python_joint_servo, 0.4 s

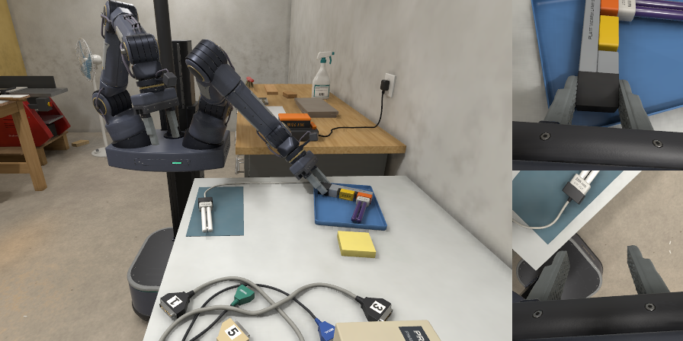R joints -61 49 -36 73 17 68 151, 467 121 215, 8 17 -98, 83 -55 -3, 60. L joints -8 60 -74 118 160 28 66, 372 583 23, 32 68 -66, 90 -43 0, 39. Torso joints 474. Camera 1281 384 479, -91 -2 -40, -2 100 1
right.servo_j([-1.062, 0.855, -0.625, 1.269, 0.290, 1.178, 2.639])
right.gripper.move(0.060)
left.servo_j([-0.139, 1.041, -1.283, 2.061, 2.791, 0.491, 1.151])
left.gripper.move(0.039)
torso.move(0.474)

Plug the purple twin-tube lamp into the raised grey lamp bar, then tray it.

left.servo_j([-0.140, 1.037, -1.283, 2.062, 2.789, 0.488, 1.150])
left.gripper.move(0.055)
